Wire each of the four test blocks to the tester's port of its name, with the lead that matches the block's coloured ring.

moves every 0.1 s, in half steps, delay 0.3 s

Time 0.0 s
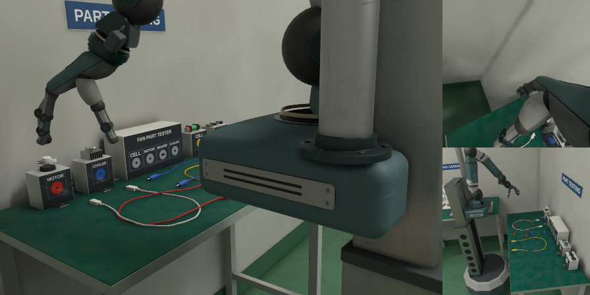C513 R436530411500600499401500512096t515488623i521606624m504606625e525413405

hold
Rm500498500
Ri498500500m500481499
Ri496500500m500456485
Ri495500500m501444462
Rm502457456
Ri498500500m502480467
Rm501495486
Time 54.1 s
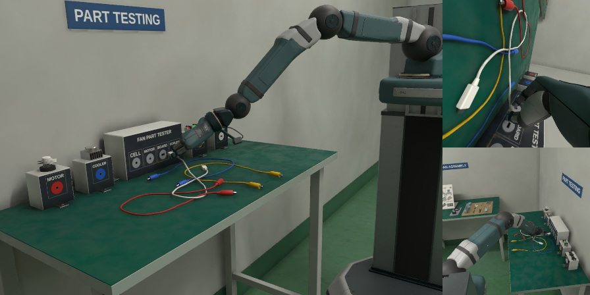C513 R458572542431559542450503413003t515533625i516558626m507545562e572480561

hold
hold
hold
hold
hold
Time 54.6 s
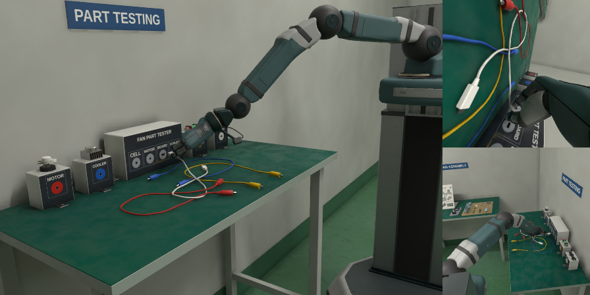C513 R458572542431559542450503413003t516534625i516558626m507545562e572480561

hold
hold
hold
hold
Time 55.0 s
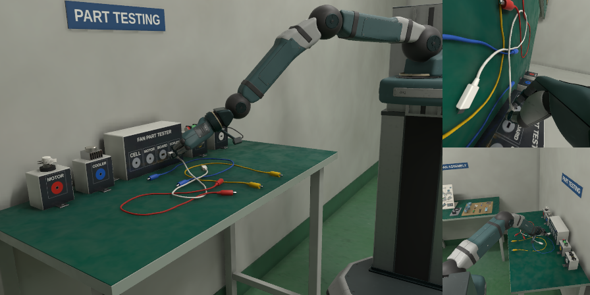C513 R458572542431559542450503413003t517534625i516558626m507545562e572480561

hold
hold
hold
hold
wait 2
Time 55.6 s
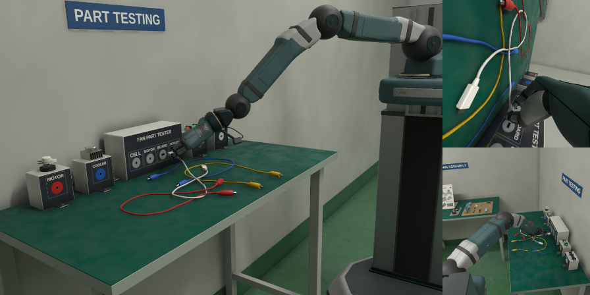C513 R458572542431559542450503413003t517534625i516558626m507545562e572480561

hold
R486508506493504504500
R475514512487508507500
R477510512492506506500
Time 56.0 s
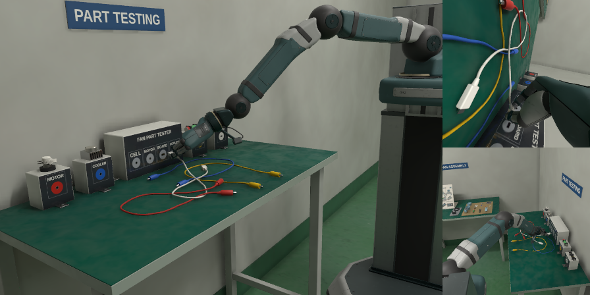C513 R458572542431559542450503413003t517534625i516558626m507545562e572480561

R486502509497504503500
R493502504
R497506503
R497508503500500500500
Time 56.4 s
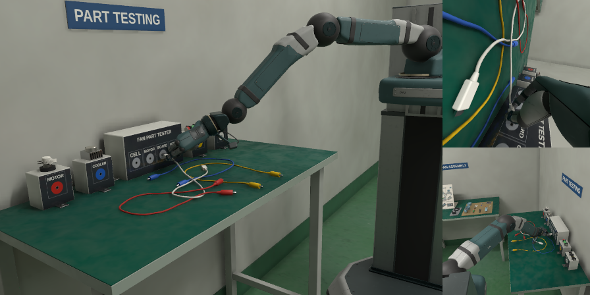C513 R454574544431559541446496416003t517534625i516558626m507545562e571486562

R499506501
R499504499
R496500499
R499494501
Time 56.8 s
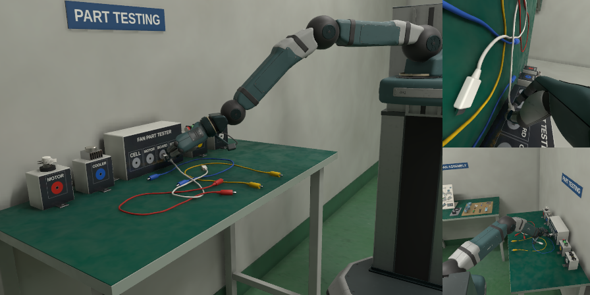C513 R453575545431559541446496416003t518534625i516558626m507545562e571487562

R501490504
R501490504t500528488i505473487
R497494503
R497494503
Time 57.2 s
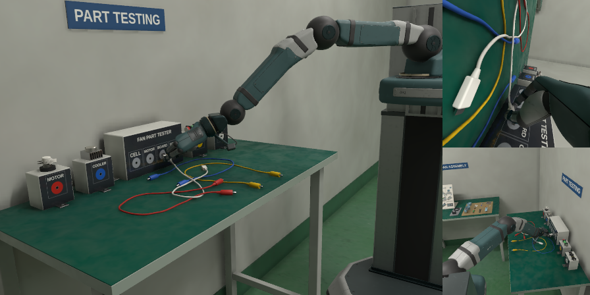C513 R453574545431559541446496416003t519534625i516558626m507545562e571487562

R497494503
R497494503
R497494503
hold
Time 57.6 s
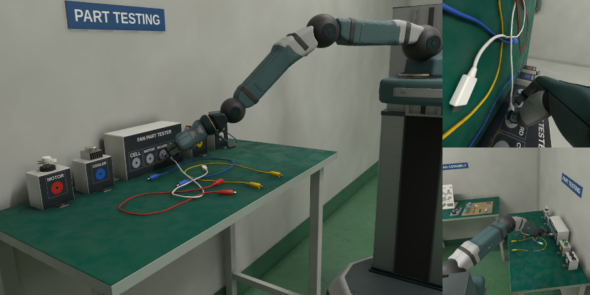C513 R453573545431559542446496416003t518534625i516558626m507545562e571486562

hold
R497498503
hold
hold
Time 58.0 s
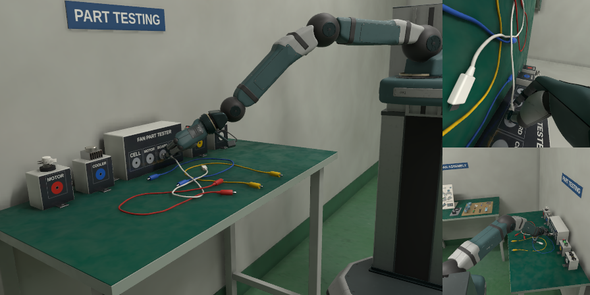C513 R453573545431559542446496416003t517534625i516558626m507545562e571485563

hold
hold
hold
hold
hold
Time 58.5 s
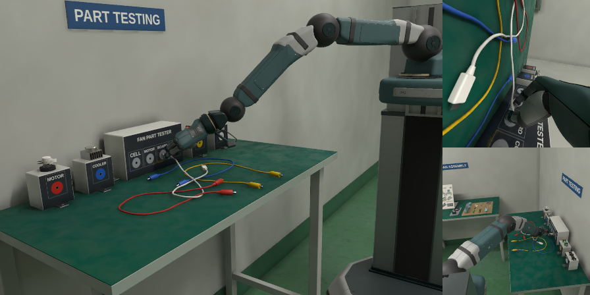C513 R453573545431559542446496416003t516534625i516558626m507545562e571486563

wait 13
R499498501500500500500
hold
hold
hold
hold
hold
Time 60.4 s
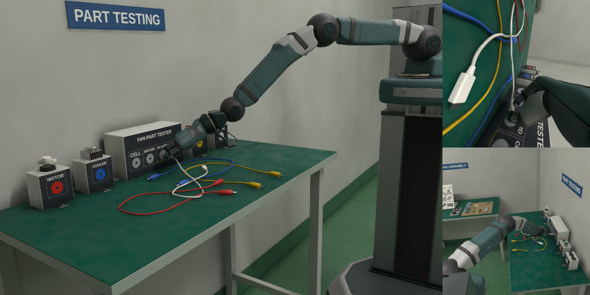C513 R453573545431559542446496416003t516534625i516558626m507545562e571486563

hold
hold
hold
hold
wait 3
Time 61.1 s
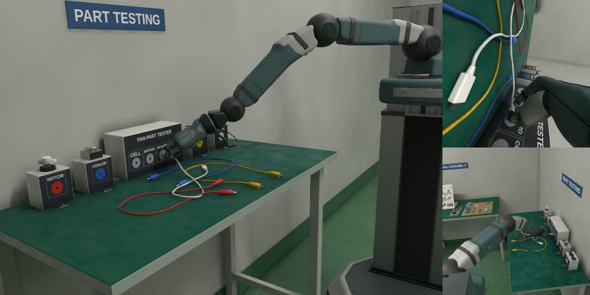C513 R453573546431559542446496416003t516534625i516558626m507545562e571485563

R494498500503500486500
R492496500504500476500t505538481i507463479m500500501
R494496503t506542477i509460475
R500500506499500504500i509459474
R504504507496500524500
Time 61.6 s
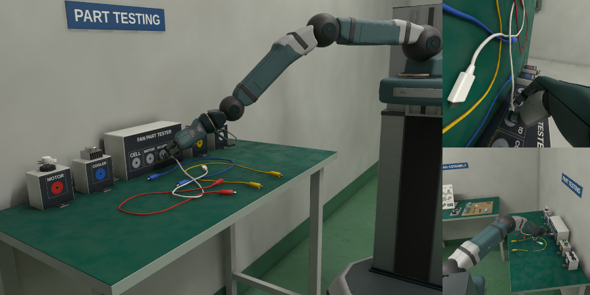C513 R452573546435563543446501416003t517534625i516558626m507545562e571486563

R506504508493500535500t502541477
R503504508493502530500
R499502507497500517500
R494498506501500496500
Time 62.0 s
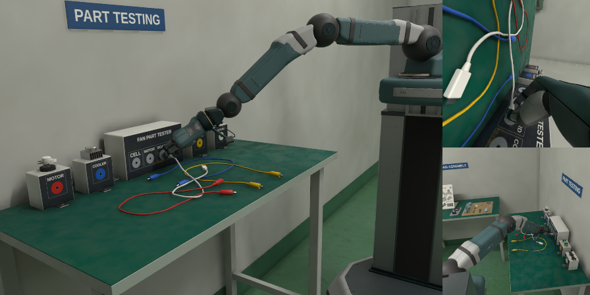C513 R452573546431558542446495416002t518535624i516559626m507545563e571486563

R489496506504500476500
R487494507507502467500
R490494510505502469500t503539478m500500499
R493498513503502486500
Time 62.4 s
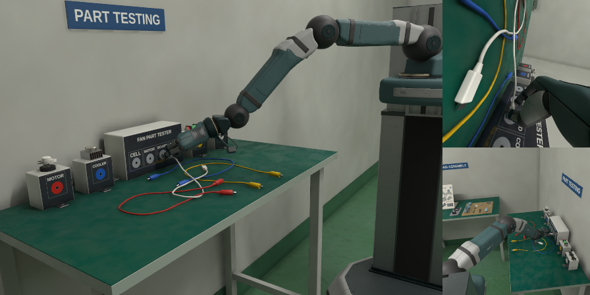C513 R452573546428556541446492416002t517536624i516559626m507545563e571486563

R496502513499502507500
R496504516495502526500t501538479i510456473
R496504513493502535500
R496504513496502530500
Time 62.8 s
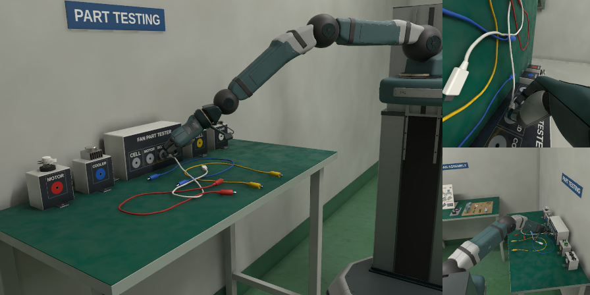C513 R452572547437565543445503416001t519537624i515560626m507545563e571486563

R493502513497502517500t501536480i510455472
R490500510501502496500
R487496510504500479500
R489496509503502483500t503537479i510455473
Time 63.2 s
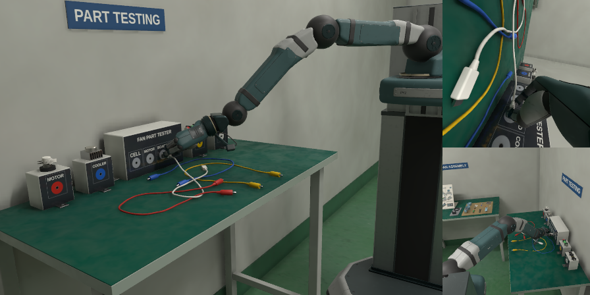C513 R452573547426553541446489417000t518538623i516561627m507545562e570487563

hold
hold
hold
R492502509497500514500t503539478i510454472
